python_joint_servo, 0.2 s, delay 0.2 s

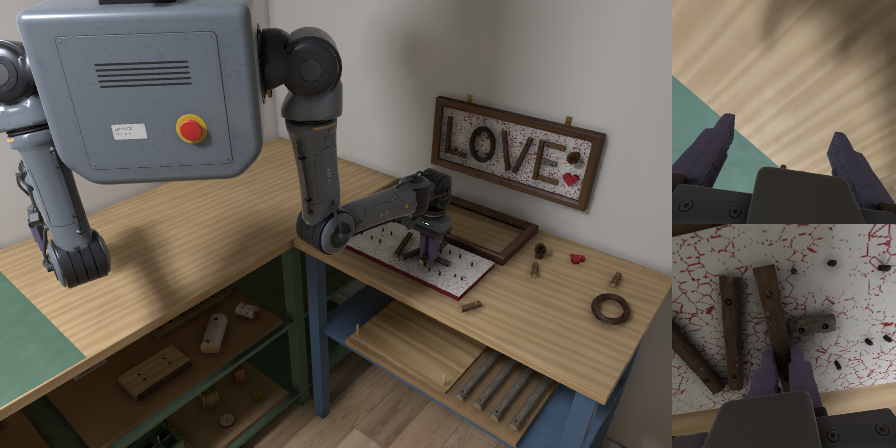R joints -1 -1 52 91 1 -90 -7, 275 -547 47, 0 0 -100, -72 -70 0, 15. L joints -16 -9 29 120 -1 -101 -38, 286 390 130, 0 0 -100, -14 -99 0, 94. Torso joints 645. Base. Camera -892 -227 869, 85 -5 -52, -7 -100 -2
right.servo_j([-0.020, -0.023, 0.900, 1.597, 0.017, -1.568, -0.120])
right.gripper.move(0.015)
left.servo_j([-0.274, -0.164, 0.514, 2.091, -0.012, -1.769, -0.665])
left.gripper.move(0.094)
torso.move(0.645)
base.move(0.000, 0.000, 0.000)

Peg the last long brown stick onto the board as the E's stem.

right.servo_j([-0.020, -0.024, 0.902, 1.586, 0.017, -1.557, -0.122])
right.gripper.move(0.000)
